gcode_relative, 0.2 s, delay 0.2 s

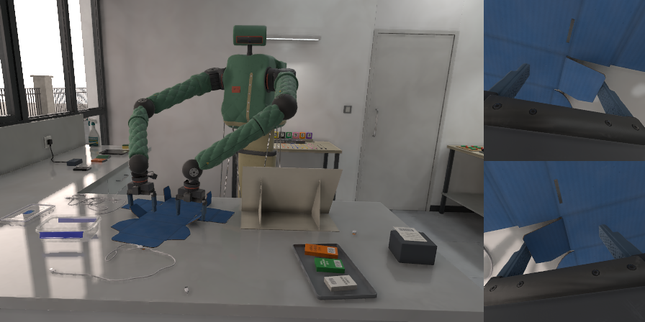R 927 -148 35, 0 5 -100, -13 99 5, 110. L 895 90 35, 0 -5 -100, -13 99 -5, 110. Base. Camera 2007 823 590, -89 -39 -23, -41 91 2

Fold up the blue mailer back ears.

T1 G91 G1 X-1.4 Y15.6 Z9.7 A6.4 B1.0 C0.1 S62.7
T2 G91 G1 X2.2 Y-15.3 Z10.3 A-6.6 B-1.0 C0.1 S70.0
